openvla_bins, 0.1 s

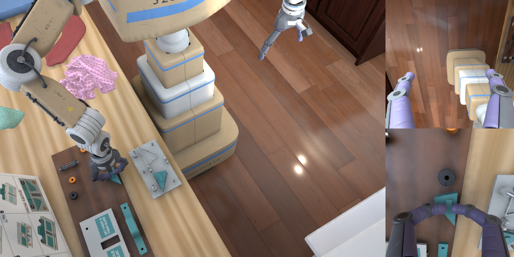R -256 149 1123, 2 50 86, 87 -44 24, 5, tips 0 -12 129, 0 10 130. L 272 -252 1077, 1 50 87, -87 43 -24, 126, tips 0 75 146, 0 -74 147. Base. Camera 1778, -1 -50 -86

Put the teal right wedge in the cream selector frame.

128 126 126 128 128 128 0 128 128 128 128 128 128 128 128 128 128 128 128 255 128 128 128 128 128 128 128 128 128
